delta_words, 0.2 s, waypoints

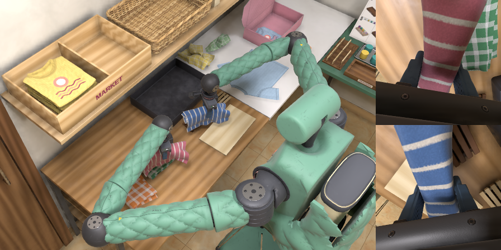R 149 1518 1243, -1 100 0, -33 0 94, 43. L -61 1518 994, 0 100 1, -33 -1 94, 43. Base. Camera 2474, 3 80 61, 100 -4 0

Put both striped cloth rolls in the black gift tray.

R up 1 tipaway 0 close 4 L up 1 close 4 B502496500
